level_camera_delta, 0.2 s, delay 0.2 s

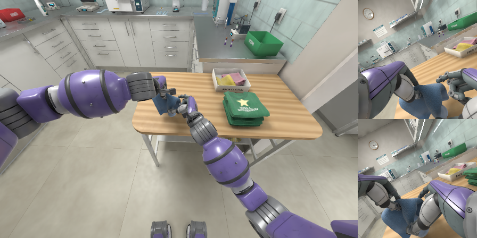R -16 387 397, -73 44 52, 52 -14 85, 53, tips 15 0 124, 15 93 126, 6 44 74, -10 40 66. L -61 361 424, 14 96 26, 1 26 -97, 0, tips 11 -37 124, 17 -55 124, 7 -45 63, -10 -43 56. Base. Head 0 52. Camera 1310, 0 78 62, 100 0 0

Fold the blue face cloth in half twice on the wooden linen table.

R498500501502500502497t500503500i500499500m500500500r500500500 L500500500t506485495i502511496m500500500r500501501 B500500500
